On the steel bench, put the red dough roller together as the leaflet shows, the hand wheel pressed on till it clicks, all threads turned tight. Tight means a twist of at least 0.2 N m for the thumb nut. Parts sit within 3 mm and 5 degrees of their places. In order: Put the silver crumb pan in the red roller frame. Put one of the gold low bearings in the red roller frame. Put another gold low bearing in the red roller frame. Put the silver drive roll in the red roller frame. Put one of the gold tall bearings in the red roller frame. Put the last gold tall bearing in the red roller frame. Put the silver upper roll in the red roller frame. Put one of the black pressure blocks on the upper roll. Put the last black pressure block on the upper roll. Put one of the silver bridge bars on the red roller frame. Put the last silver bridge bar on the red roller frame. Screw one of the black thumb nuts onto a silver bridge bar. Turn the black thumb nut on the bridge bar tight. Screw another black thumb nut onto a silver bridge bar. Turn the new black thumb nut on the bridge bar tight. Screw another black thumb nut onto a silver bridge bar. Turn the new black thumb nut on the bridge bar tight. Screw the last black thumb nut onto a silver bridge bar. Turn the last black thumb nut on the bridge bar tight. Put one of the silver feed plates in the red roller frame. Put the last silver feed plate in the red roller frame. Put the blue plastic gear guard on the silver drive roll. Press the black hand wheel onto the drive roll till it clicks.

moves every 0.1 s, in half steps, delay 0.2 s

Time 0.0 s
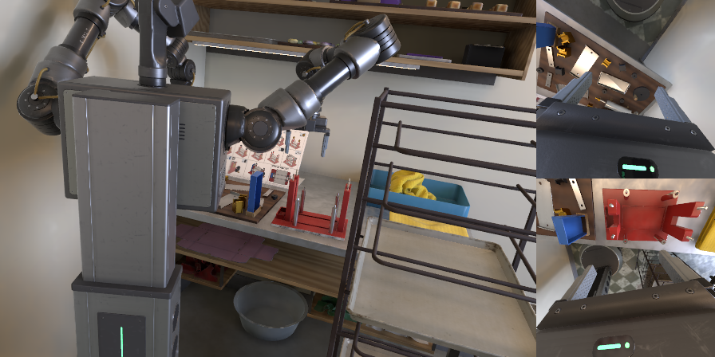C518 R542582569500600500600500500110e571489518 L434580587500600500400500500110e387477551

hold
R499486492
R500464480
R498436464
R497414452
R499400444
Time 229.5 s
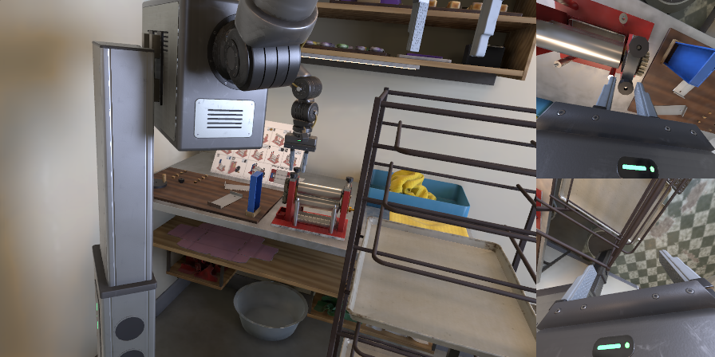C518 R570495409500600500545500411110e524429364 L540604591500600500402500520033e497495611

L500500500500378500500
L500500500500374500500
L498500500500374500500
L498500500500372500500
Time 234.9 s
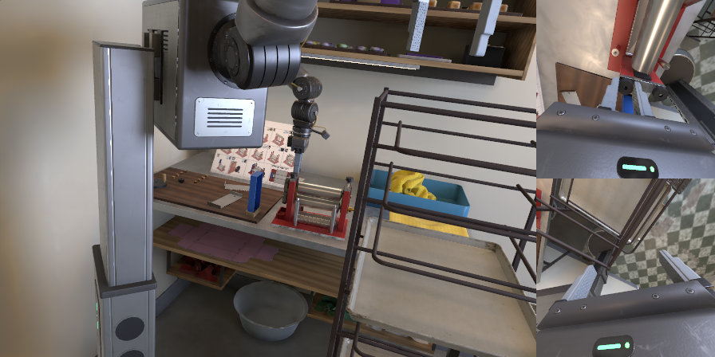C518 R570495409500600500545500411110e525429363 L540604591500600500457500410024e495498613

L500500500500628500500
L500500500500628500500
L500500500500620500500
L500500500500578500500
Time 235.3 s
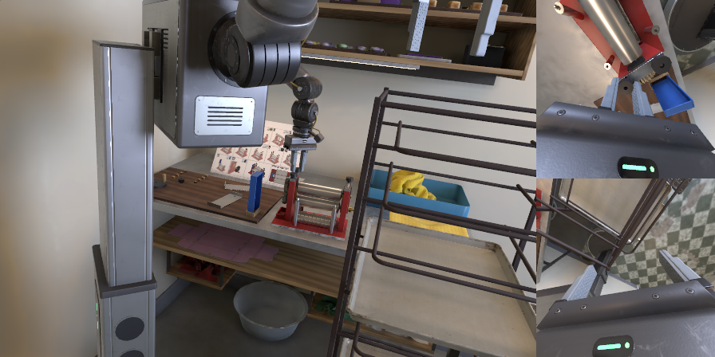C518 R570495409500600500545500411110e525428363 L540604591500600500403500475024e496497612

L500500500500532500500
L500500500500506500500
hold
hold
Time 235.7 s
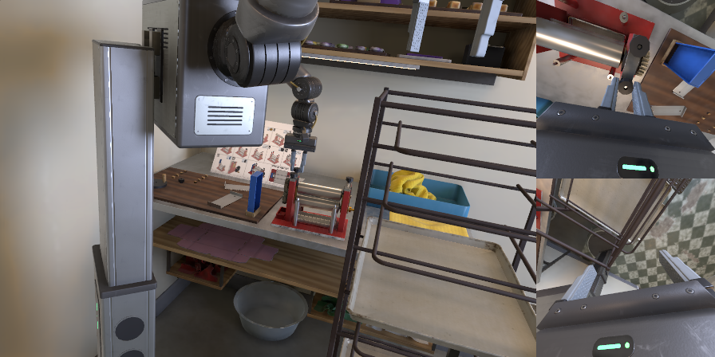C518 R570495409500600500545500411110e525428363 L540604591500600500402500520024e497496612

L500500500500500500510
L500500500500500500509
hold
hold
hold
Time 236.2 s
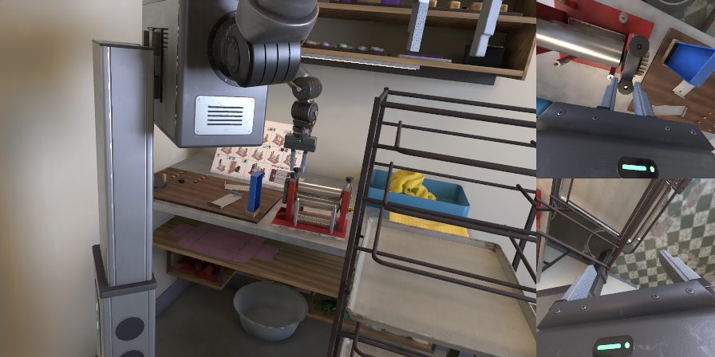C518 R570495409500600500545500411110e525428363 L540604591500600500402500521033e497496612

hold
L500500500500474500500
L500498500500428500500
L500500500500392500500
L500500500500376500500
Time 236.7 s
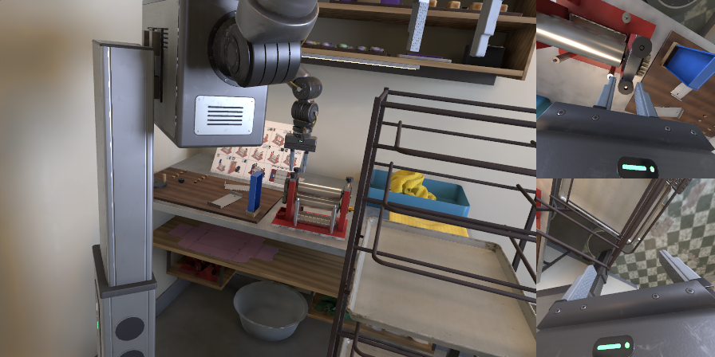C518 R570495409500600500545500411110e525428363 L540604591500600500400500500033e496497612

L498500500500374500500
L500498500500372500500
L500500500500372500500
L500500500500374500500
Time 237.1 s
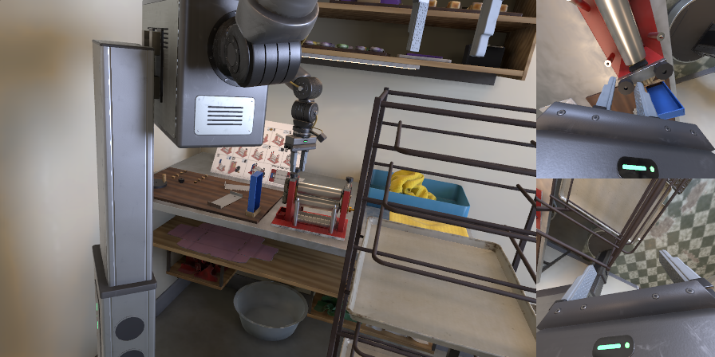C518 R570495409500600500545500411110e525428363 L540604591500600500443500418033e494502614

L498500500500374500500e494518505
L500500500500372500500
L500500500500372500500
L500500500500372500500
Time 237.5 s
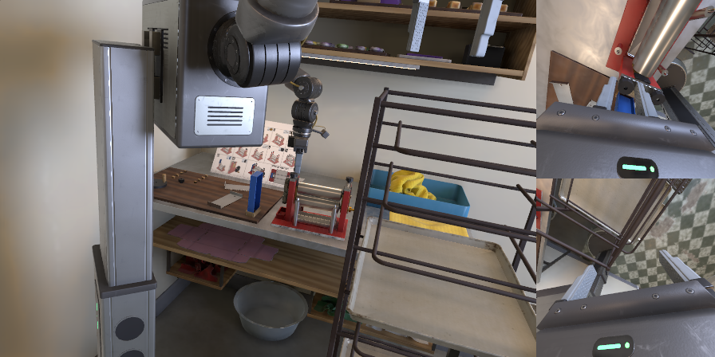C518 R570495409500600500545500411110e525429363 L540604591500600500515500401033e492506615

L500500500500374500500
L500500500500374500500e498516500
L500500500500374500500
L500500500500372500500e500502500
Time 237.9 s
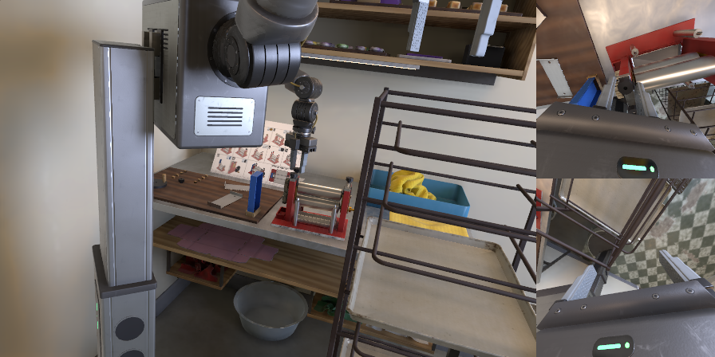C518 R570495409500600500545500411110e525428363 L540604591500600500590500457033e491510615

L500502500500372500500e502498500
L500500498500374500500
L500498500500372500500e500498500
L500498500500374500500
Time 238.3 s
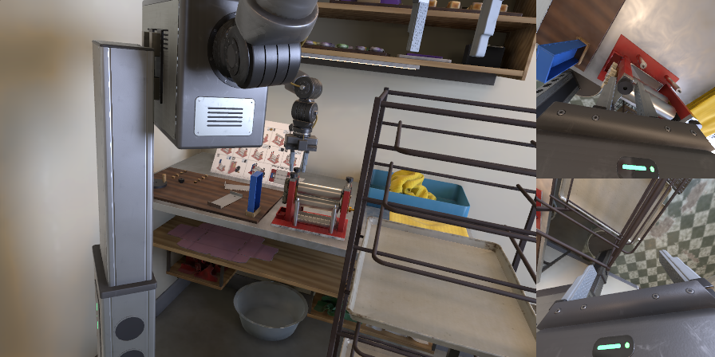C518 R570495409500600500545500411110e525429363 L540604591500600500591500542033e490511615

L500500500500374500500e498502500
L498502498498374500500e502496500
L500500500498372500500
L500498500500372500500e500500500
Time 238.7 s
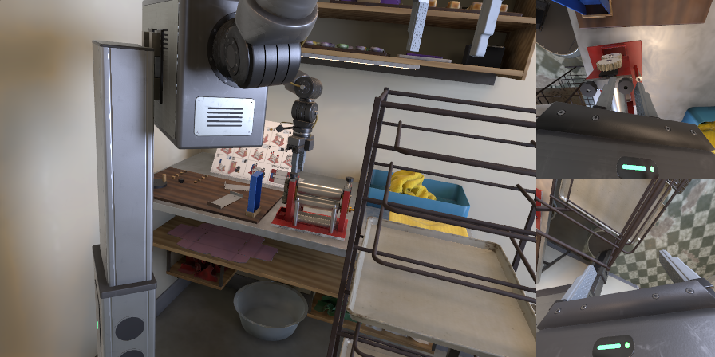C518 R570495409500600500545500411110e525429363 L540604591500600500527500596033e490511615

L500500502500372500500e500496500
L500500500500374500500
L500500500500398500467
L498500500500446500500
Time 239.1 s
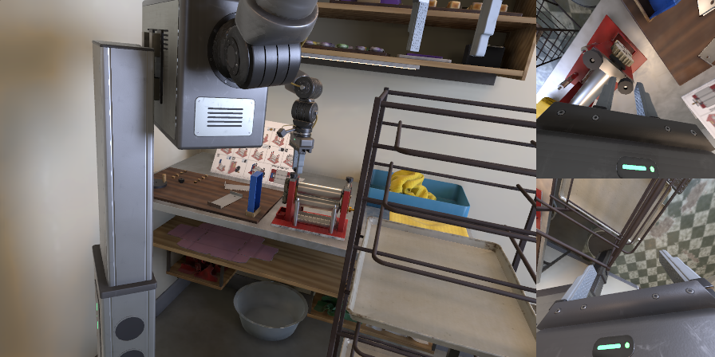C518 R570495409500600500545500411110e525429363 L540604591500600500453500588033e490511615

L498500500500482500500
hold
hold
hold
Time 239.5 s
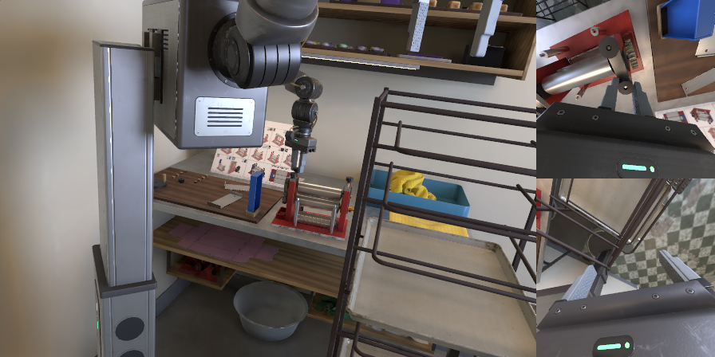C518 R570495409500600500545500411110e525429363 L540604591500600500433500574024e490513616

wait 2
L500500500500550500500e502488500
L500500500500598500500
L500500500500624500500
L500500500500624500500e508476497
L500500500500626500500
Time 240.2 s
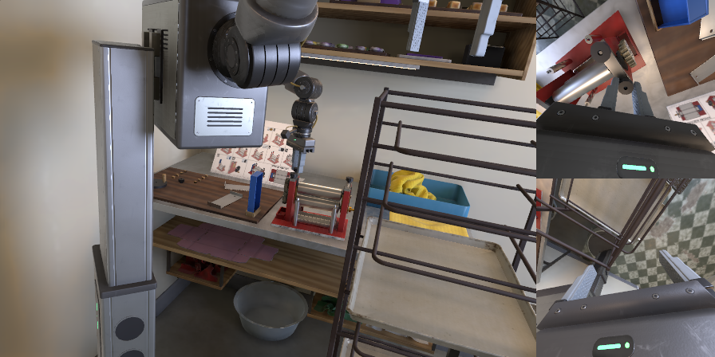C518 R570495409500600500545500411110e525429363 L540604591500600500469500595024e491510615

L500500500500628500500
L500500500500628500500
L500500500500626500500e510476495
L500500500500626500500
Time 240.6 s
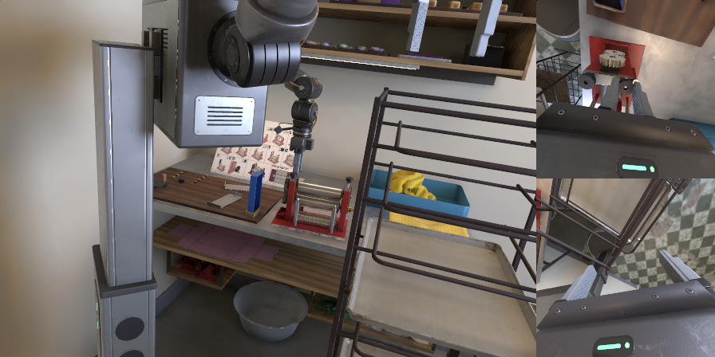C518 R570495409500600500545500411110e525428363 L540604591500600500552500585024e492506615

L500500500500626500500
L500500500500628500500
L500500500502628500500e513474491
L500500500502628500500
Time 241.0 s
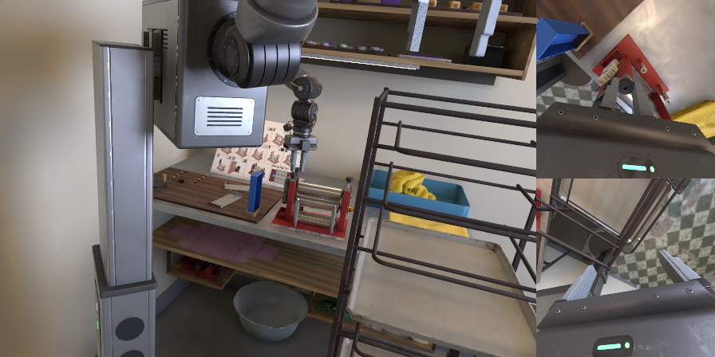C518 R570495409500600500545500411110e525429363 L540604591500600499599500515024e494502614

L500500500500628500500e506490495
L500500500500626500500
L500500500500628500500e504496498
Re500494498 L500500500500628500500e502500500
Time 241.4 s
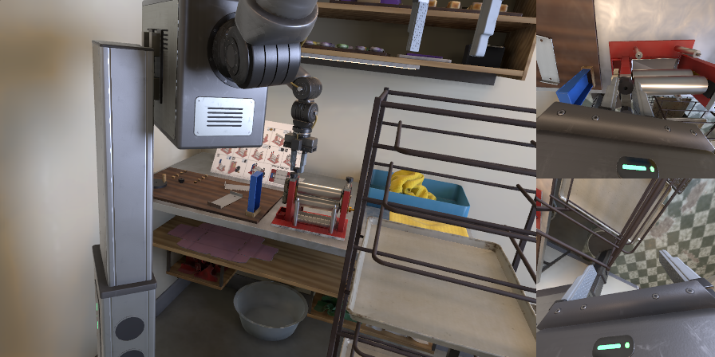C518 R570495409500600500545500411110e525429364 L540604591500600500575500434024e495499613

L500500500502628500500
L500500500502626500500e500502500
L500500500500626500500
L500500500500626500500e498502502
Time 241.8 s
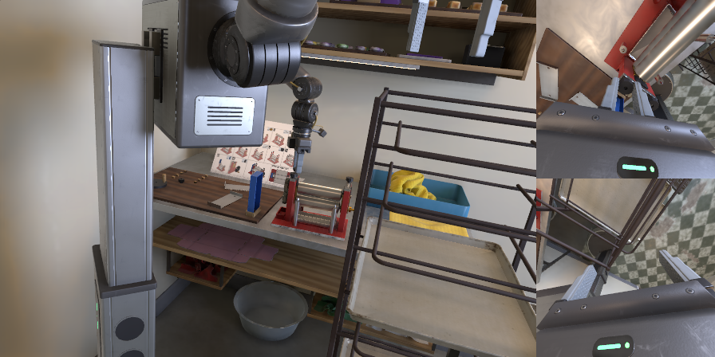C518 R570495409500600500545500411110e525428363 L540604591500600500497500400024e496498612

L500500500500626500500e500502500
L500500500500628500500e496510502
L500500500500628500500
L500500500500628500500
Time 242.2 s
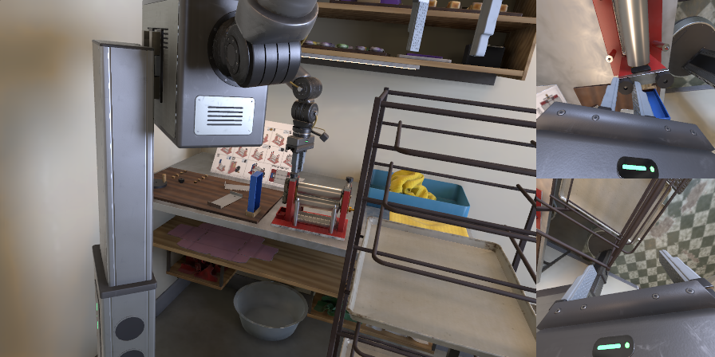C518 R570495409500600500545500411110e525428363 L540604591500600500422500437024e495499613

L500500500500620500500
L500500500500578500500
hold
hold
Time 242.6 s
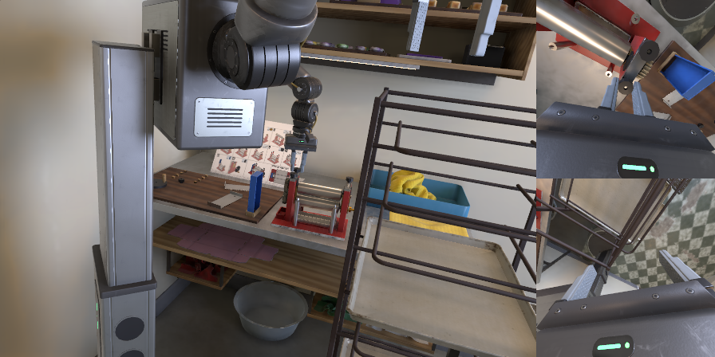C518 R570495409500600500545500411110e524428364 L540604591500600500402500519024e497497612

hold
L500500500500500500500
L500500500500500500510
L500500500500500500509
hold
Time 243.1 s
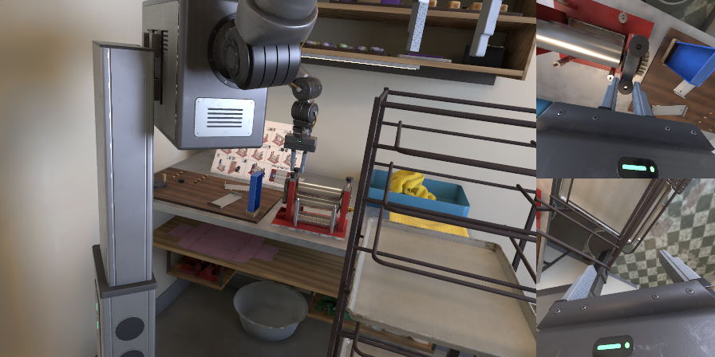C518 R570495409500600500545500411110e524428364 L540604591500600500402500521027e497496612

hold
L500500500500476500500
L500500500500432500500
L500500500500396500500
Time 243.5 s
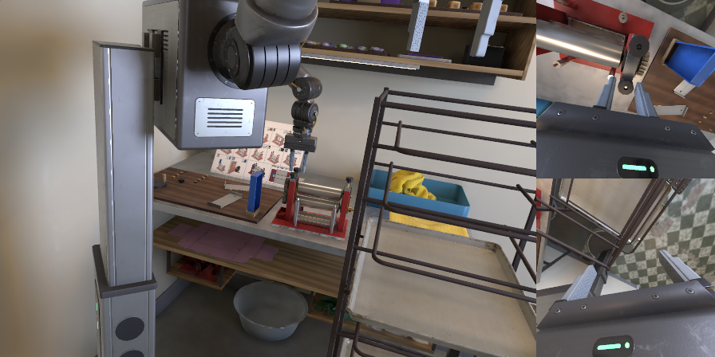C518 R570495409500600500545500411110e524428364 L540604591500600500402500520033e496497612

L500500500500380500500
L500500500500376500500
L498500500500376500500
L498500500500378500500
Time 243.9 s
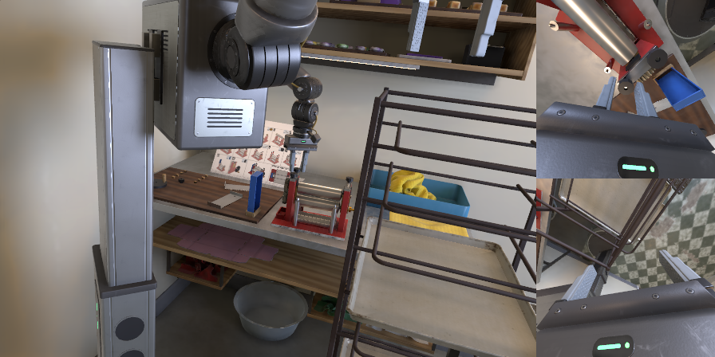C518 R570495409500600500545500411110e524429364 L540605591500600500412500453033e494501613

L500500500502378500500e494514503
L500500500502378500500
L500498500500378500500
L500500500500378500500
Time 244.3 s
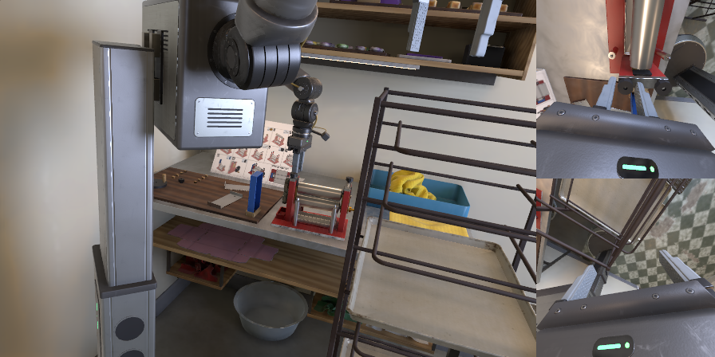C518 R570495409500600500545500411110e524429364 L540605591500600500486500401033e493505614

L500500500500378500500
L500500500500378500500
L500500500500378500500e492514503
L500500500500378500500
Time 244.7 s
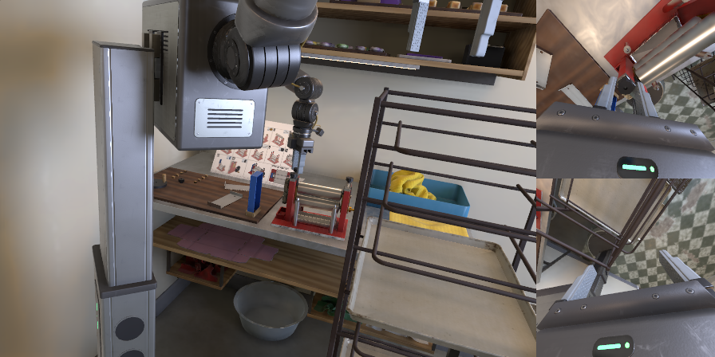C518 R570495409500600500545500411110e524429364 L540604591500600500556500417033e491509615

L500500500500378500500e498506500
L500500500500378500500e500498500
L500500500500378500500
L500500500500380500500e500502500
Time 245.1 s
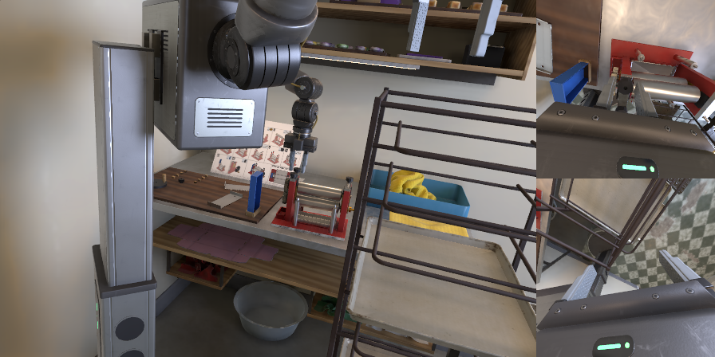C518 R570495409500600500545500411110e525428363 L540604591500600500599500487033e491511615

L500500500500378500500e500496500
L500500500500376500500
L498500498500378500500e500504500
L498500500500380500500e502496500
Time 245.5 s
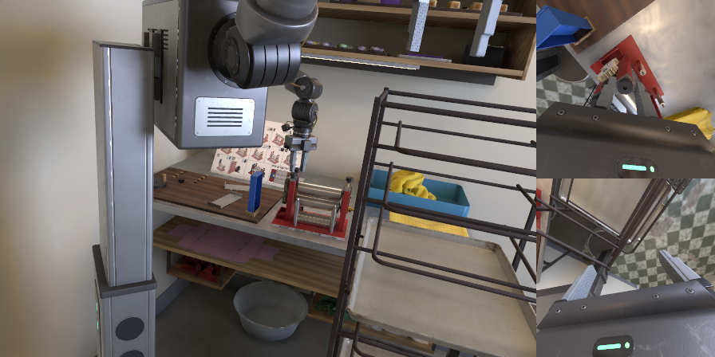C518 R570495409500600500545500411110e525428363 L540604591500600500569500573033e491511615

L500500500500378500500
L500500500500402500467
L500500500500448500500
hold
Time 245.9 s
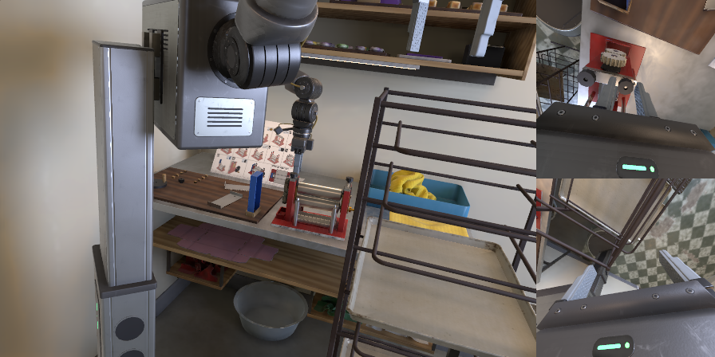C518 R570495409500600500545500411110e525428363 L540604591500600500504500600033e490512615

hold
hold
hold
L500500500500546500500
L500500500500592500500e502484500
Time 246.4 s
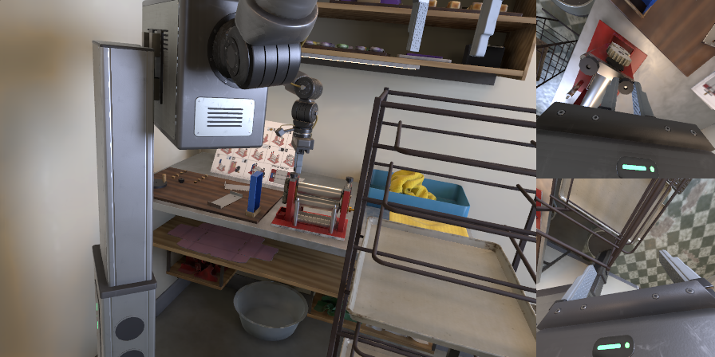C518 R570495409500600500545500411110e525428363 L540604591500600500490500600024e490513615

L500500500500620500500
L500500500500622500500
L500500500500622500500e508476497
L500500500500622500500
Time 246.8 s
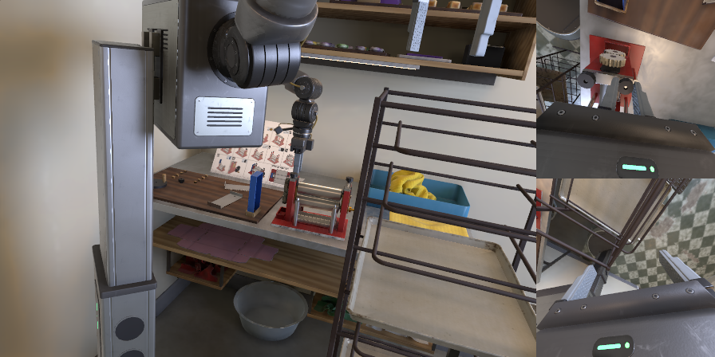C518 R570495409500600500545500411110e525428363 L540604591500600500549500587024e491510615

L500500500500622500500
L500500500500622500500
L500500500500624500500
L500500500500622500500e512474495
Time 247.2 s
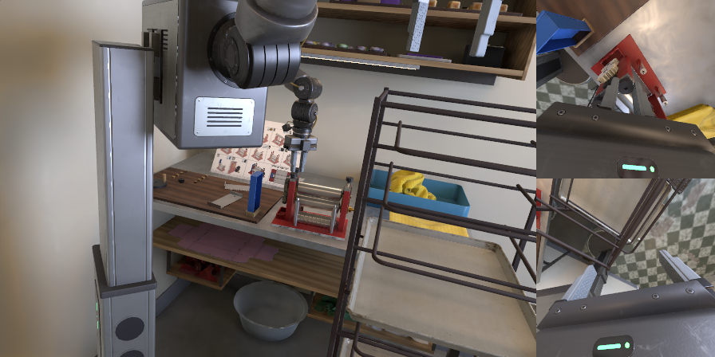C518 R570495409500600500545500411110e525428363 L540605591500600500597500523024e492506615

L500500500500622500500
L500500500502622500500
L500500500502622500500
L500500500500622500500
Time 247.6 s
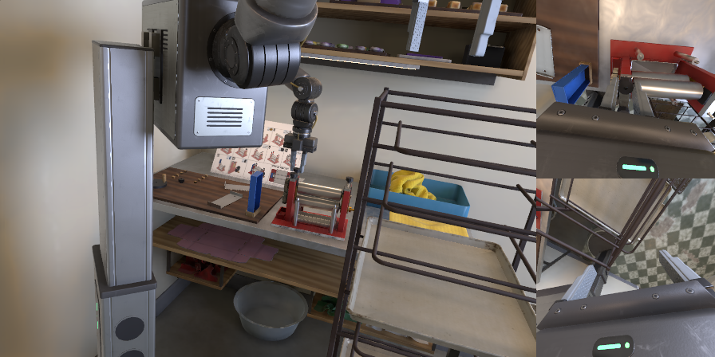C518 R570495409500600500545500411110e525428363 L540605591500600500575500434024e494501614

L500500500500622500500
L500500500502622500500e506494495
L500500500502622500500e500502500
L500500500502616500500
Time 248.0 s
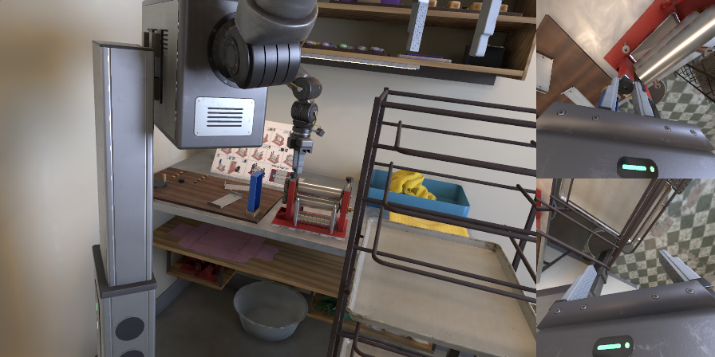C518 R570495409500600500545500411110e525428363 L540605591500600500512500401024e496498613

L500500500500578500500
Le500502500
hold
hold
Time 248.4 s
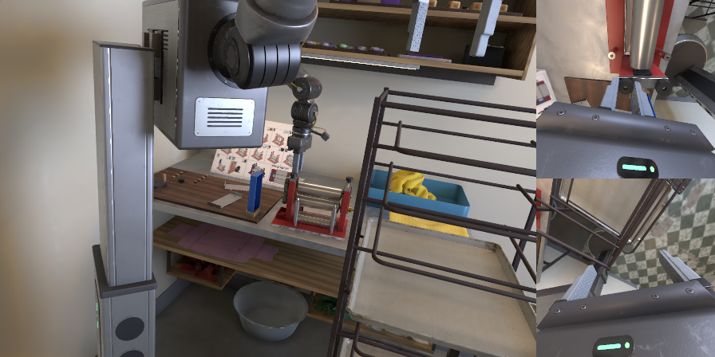C518 R570495409500600500545500411110e525428364 L540605591500600500450500413024e496499613

hold
L500500500500530500500
L500500500500552500500e502502498
L500500500500544500500
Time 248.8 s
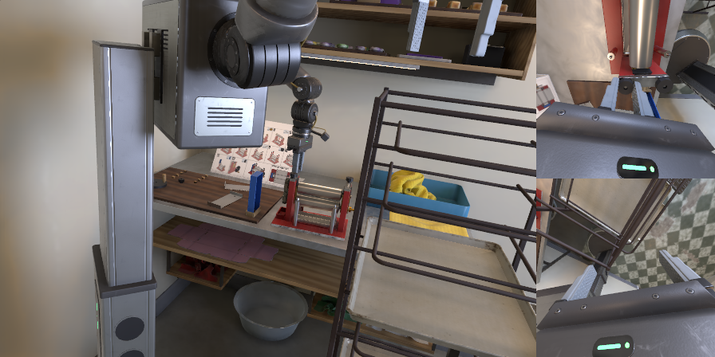C518 R570495409500600500545500411110e525428363 L540605591500600500449500414024e495499613

L500500500500520500500
hold
hold
L500500500500530500500
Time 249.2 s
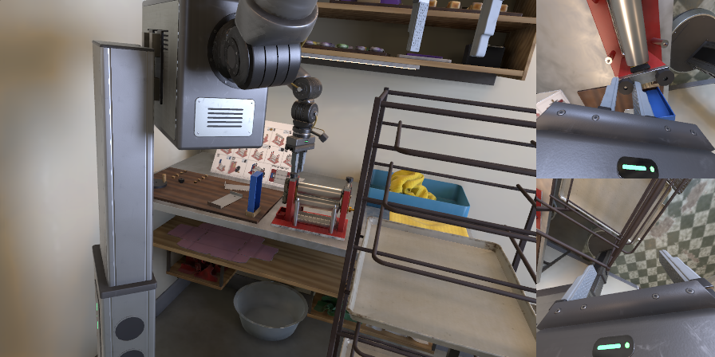C518 R570495409500600500545500411110e525428364 L540605591500600500431500428025e495499613

L500500500500552500500e500498500
L500500500500544500500
hold
hold
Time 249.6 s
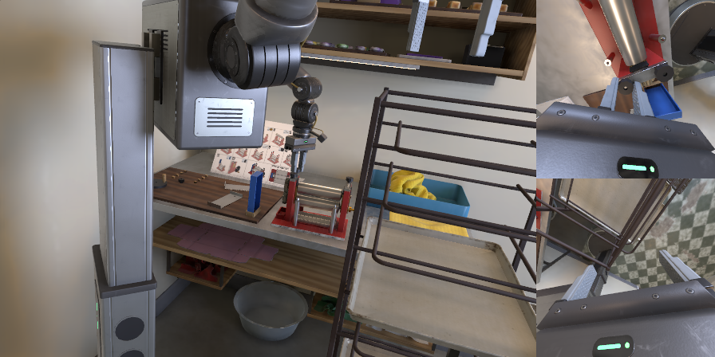C518 R570495409500600500545500411110e524429364 L540605591500600500417500444025e495499613

hold
L500500500500500500510
L500500500500500500509
hold
hold
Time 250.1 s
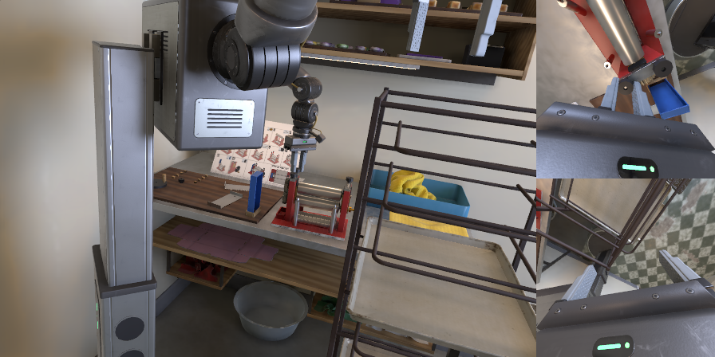C518 R570495409500600500545500411110e524429364 L540605591500600500415500447026e496499613

hold
hold
L498488500
L498468500500498500500
L479462510500488500500
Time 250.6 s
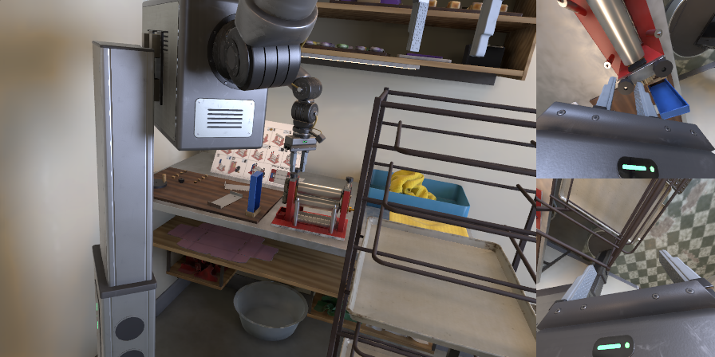C518 R570495409500600500545500411110e524429364 L540604591500600500415500447033e495498613

L448478525500472500500
L420500540500458500505
L404514550500450500500e401532552
L397522552500446500500
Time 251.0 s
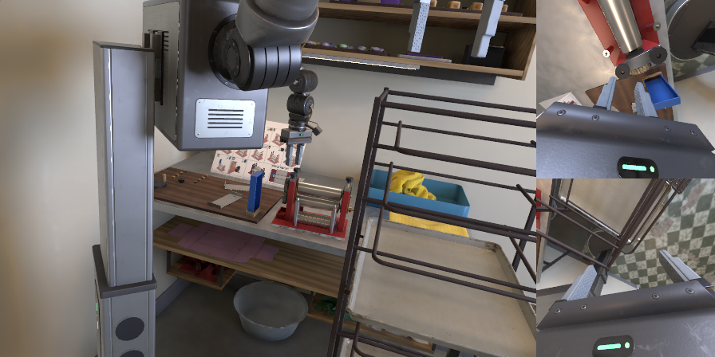C518 R570495409500600500545500411110e524429364 L529600596500600500428500431033e486496618

L395526555500444500500
L396528550500444500500
L396530550500444500500
L398530550500444500500
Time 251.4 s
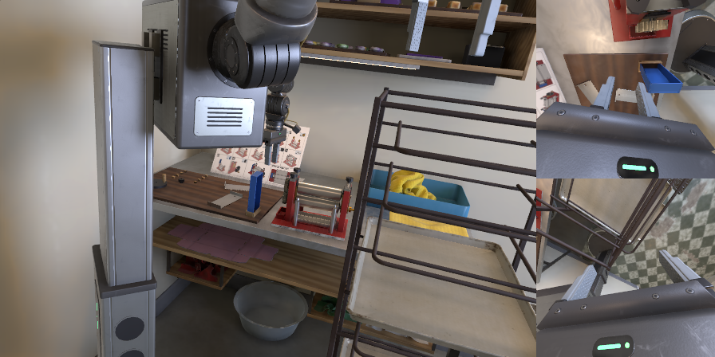C518 R570495410500600500545500411110e525428363 L511604606500600500455500411038e464502626

L398530550500444500500
L398532550500444500500
L397534552500444502500
L399534552500444502500
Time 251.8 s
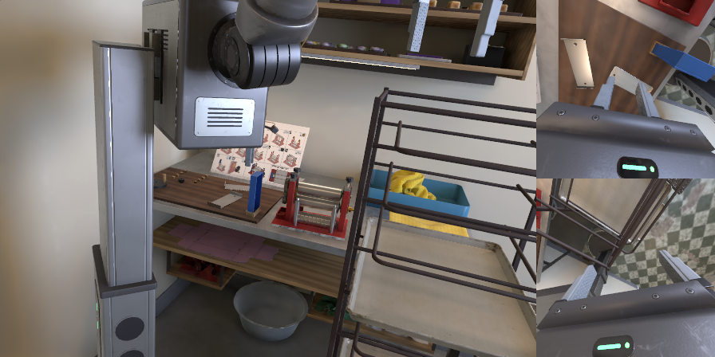C518 R570495409500600500545500411110e525428363 L491610615500600500492500400038e442506629

L398532550500444500500
L400532550500446500500
L398534550500446500500
L398536550500444500500
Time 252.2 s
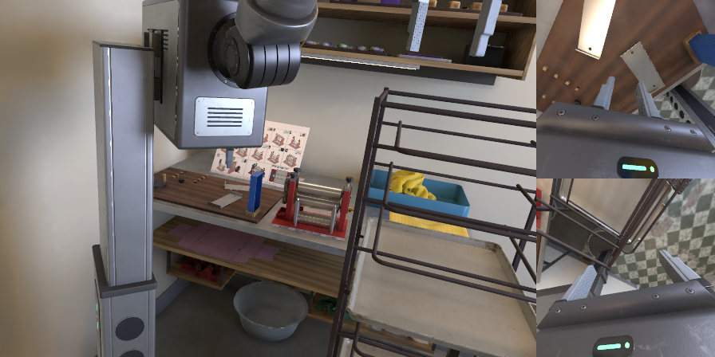C518 R570495409500600500545500411110e525428363 L471617625500600500530500405038e423509627

L400538550502444500500
L400538550502444500500
L401538552500444500500
L402538550500446500500
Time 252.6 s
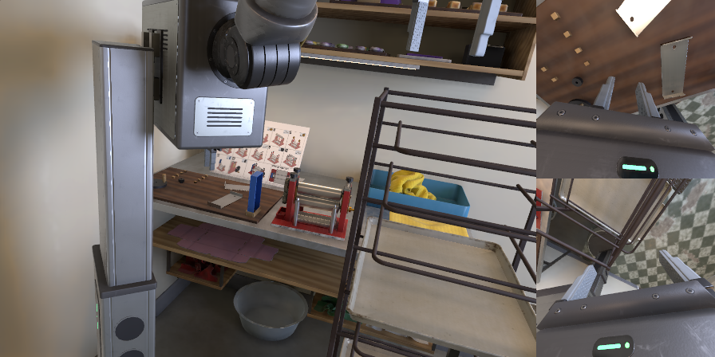C518 R570495409500600500545500411110e525428363 L448626636500600500568500426038e411509623

L408540547500448500500
L418538540502452500500
L431536535502460500500
L450530525502470500500
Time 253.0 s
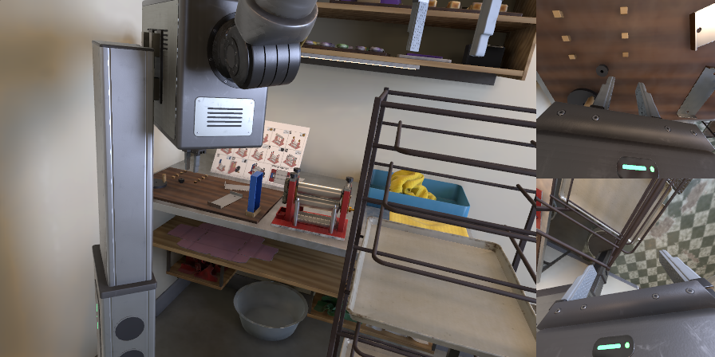C518 R570495409500600500545500411110e525428363 L430633645500600500589500454038e407510622

L469524515500480500500
L485514508500488500500
L494506503
hold
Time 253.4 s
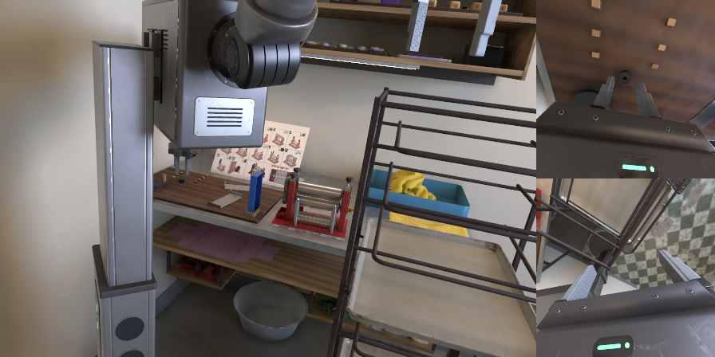C518 R570495409500600500545500411110e525428363 L425638648500600500594500465038e409513622

hold
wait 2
L502518498
L502536498e518530502
L502542498
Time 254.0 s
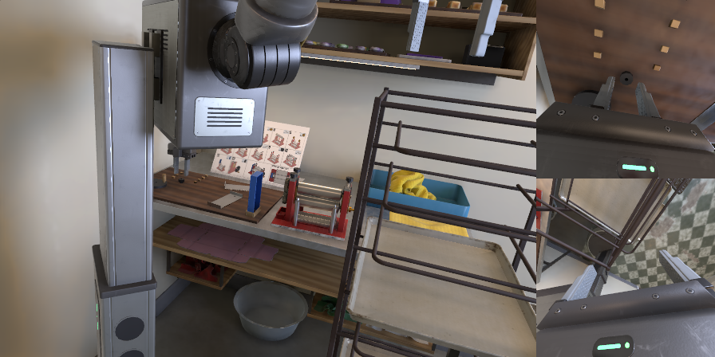C518 R570495409500600500545500411110e525428363 L425639648500600500594500466038e410513622

L500534498
L504520500
hold
hold
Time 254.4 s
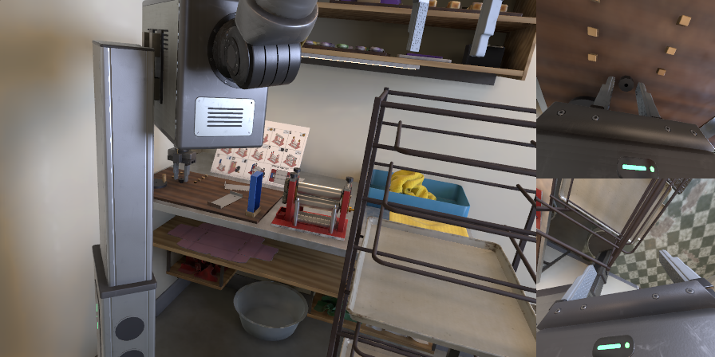C518 R570495410500600500545500411110e525428363 L425646648500600500594500466038e414519623

L500498500500500500462
hold
hold
hold
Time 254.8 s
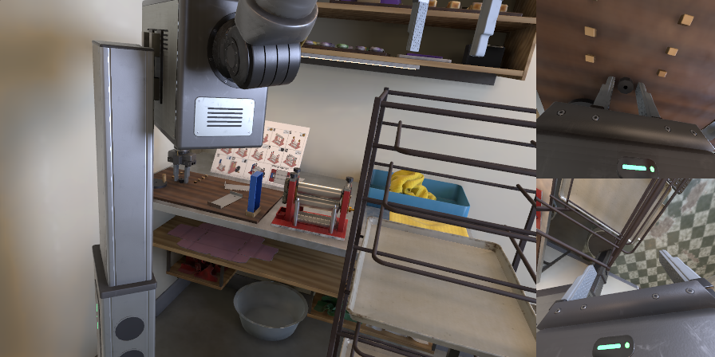C518 R570495409500600500545500411110e525428363 L425646648500600500594500466025e414519623

hold
hold
L504476498502496500500
L511450493500488500500
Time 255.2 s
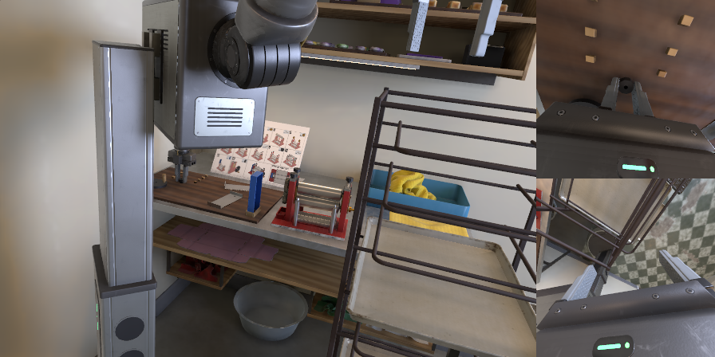C518 R570495409500600500545500411110e525428363 L425646648500600500594500466024e414519623

L532428481500478500500
L555420468500472500500
L576424458500466500500
L586434453498464500500
